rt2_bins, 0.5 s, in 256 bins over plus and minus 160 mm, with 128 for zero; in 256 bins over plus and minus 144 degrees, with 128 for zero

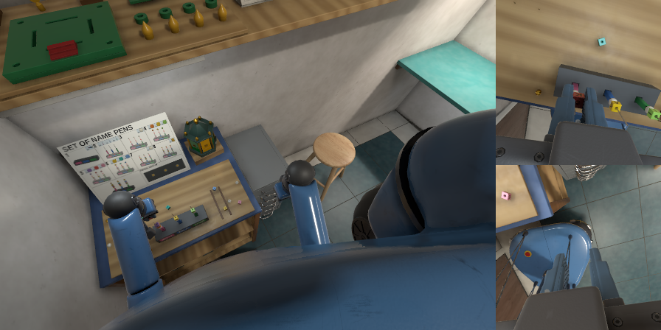R 312 -250 198, 10 0 -100, 0 -100 0, 28. L 426 231 174, 18 3 -98, 14 -99 -1, 14. Base. Camera 92 -24 927, 47 -18 -87, -35 -94 0

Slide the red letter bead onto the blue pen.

0 128 128 128 128 128 128 180 117 75 142 128 128 128 229 128 128 128
